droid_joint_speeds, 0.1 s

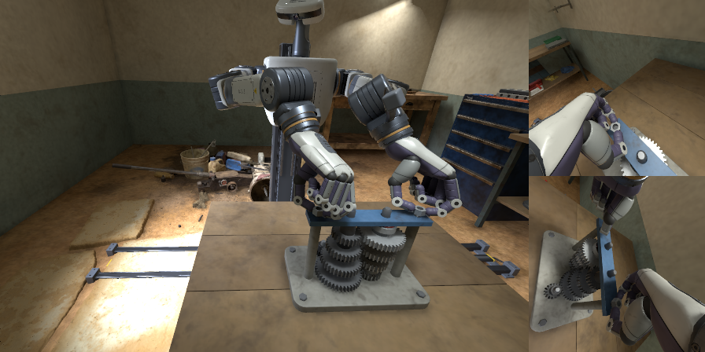R joints 88 10 -75 37 79 -56 -32, 805 -94 158, 24 -20 -95, 63 77 0, 6, tips 18 31 106, 19 60 107, 6 43 71, -9 40 63, -21 39 57. L joints 87 -1 -79 36 38 -83 112, 802 85 157, 36 -16 -92, -40 -92 0, 5, tips 18 -32 105, 18 -61 107, 7 -43 71, -10 -41 63, -21 -39 57. Torso joints 603. Base. Camera 1124 -206 386, -90 6 -43, 5 100 3

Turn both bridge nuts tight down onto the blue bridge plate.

[0.04, -0.08, -0.03, -0.16, -0.30, -0.18, 1.90, 1.00, 0.000, 0.000, 0.000, 0.000, 0.000, 0.000, 0.000, 0.000, -0.009, 0.000, 0.000, 0.000, 0.000, 0.000, 0.000, -0.07, 0.55, 0.15, 0.55, 0.53, 0.80, -1.77, 1.00, 0.000, 0.000, 0.000, 0.000, 0.000, 0.000, 0.000, 0.000, -0.010, 0.000, 0.000, 0.000, 0.000, 0.000, 0.000, 0.000, 0.000, 0.000, 0.00]
